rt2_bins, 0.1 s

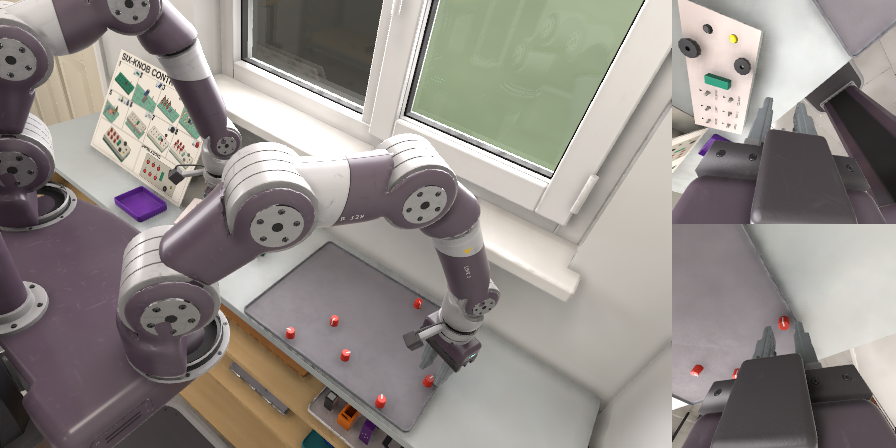R 413 -453 792, 0 0 -100, -30 -95 0, 29. L 352 60 861, 0 0 -100, -83 -55 0, 32. Base. Camera -137 -519 1507, 66 41 -63, 60 -79 13

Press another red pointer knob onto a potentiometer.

0 127 128 120 128 128 133 149 128 128 128 128 128 128 168 128 128 128
